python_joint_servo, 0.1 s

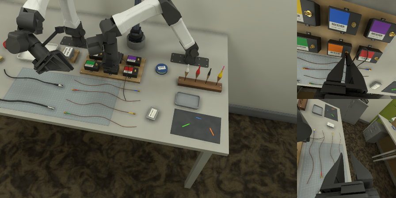R joints -5 1 109 38 37 85, 422 -171 216, 39 77 -51, 81 -2 58, 24. L joints 59 32 79 70 90 60, 228 -52 55, 0 0 -100, -1 100 0, 8. Camera 1002 211 928, -57 -7 -82, -18 98 4
right.servo_j([-0.095, 0.026, 1.901, 0.661, 0.640, 1.482])
right.gripper.move(0.024)
left.servo_j([1.030, 0.551, 1.372, 1.213, 1.573, 1.041])
left.gripper.move(0.008)

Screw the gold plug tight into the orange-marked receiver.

left.servo_j([1.060, 0.611, 1.277, 1.247, 1.571, 0.631])
left.gripper.move(0.000)
